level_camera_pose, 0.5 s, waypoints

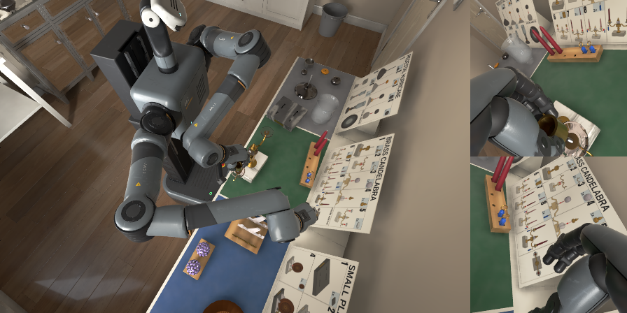R 204 775 158, 0 100 0, 89 0 45, 60, tips 16 8 124, 27 85 124, 6 85 125, -13 40 66. L 11 776 354, 2 100 3, -86 3 -51, 21, tips 17 -28 124, 25 -66 125, 6 -65 124, -14 -43 56. Base. Camera 996, 0 89 45, 100 0 0
R551694290500600500589500545060t500500500i500500500m500500500r500500500 L503694339502600503414503449021t500500500i500500500m500500500r500500500 B500500500

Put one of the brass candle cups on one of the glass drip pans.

L503697338501600503415503448007t501489497i500506499m500506498r500501500
